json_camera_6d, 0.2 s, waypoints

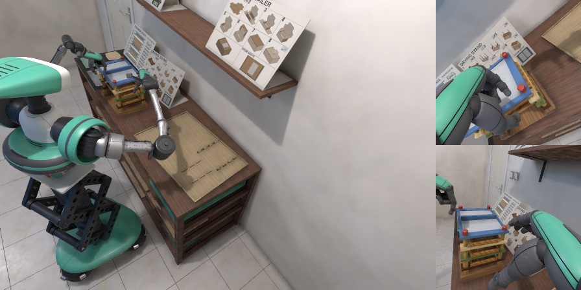R -454 -354 1363, -62 21 75, 8 -94 33, 96, tips 15 -12 123, 21 106 124, 4 106 125, -13 107 122, -28 104 102. L -701 -438 1444, -9 66 75, -80 40 -45, 20, tips 15 -22 124, 15 -71 125, 6 -43 74, -10 -40 66, -22 -39 59. Base. Camera 1191, 12 -68 -72
{"right": {"position": [-0.454, -0.354, 1.363], "rotation": [-0.779, -0.264, -0.569, 0.078, -0.941, 0.330], "gripper": 0.096, "thumb": [0.015, -0.012, 0.123], "index": [0.021, 0.106, 0.124], "middle": [0.004, 0.106, 0.125], "ring": [-0.013, 0.107, 0.122], "little": [-0.028, 0.104, 0.102]}, "left": {"position": [-0.701, -0.438, 1.444], "rotation": [0.593, 0.638, -0.491, -0.800, 0.397, -0.451], "gripper": 0.020, "thumb": [0.015, -0.022, 0.124], "index": [0.015, -0.071, 0.125], "middle": [0.006, -0.043, 0.074], "ring": [-0.010, -0.040, 0.066], "little": [-0.022, -0.039, 0.059]}, "base": [0.000, 0.000, 0.000]}

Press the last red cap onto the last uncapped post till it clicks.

{"done": true}
